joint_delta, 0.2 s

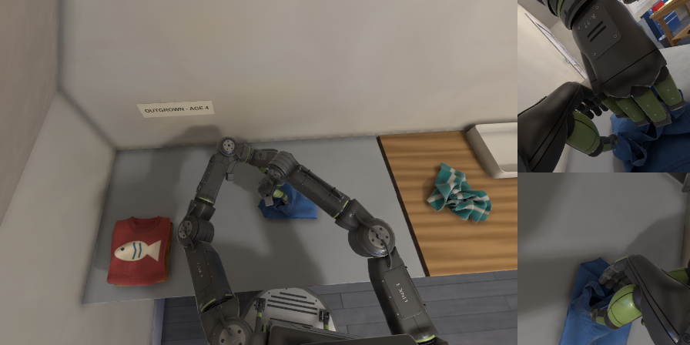R joints 99 -22 -86 40 96 -90 -16, 466 160 97, -10 -50 -86, 18 84 -51, 42, tips 15 18 124, 21 75 125, 4 75 125, -12 76 122, -27 78 109. L joints 70 37 -51 56 128 -84 -75, 568 168 99, 1 -52 -85, 0 85 -52, 42, tips 15 -18 124, 21 -75 126, 4 -75 126, -13 -76 122, -27 -77 109. Torso joints 262. Base. Camera 138 180 920, 46 7 -89, 16 -99 0

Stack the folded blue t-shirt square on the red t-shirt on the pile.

R516565525602502514590501t500500500i500500500m500500500r500500500l499499501 L548494481507466488545501t500500500i500499500m500499500r500500500l500501500 B500500500
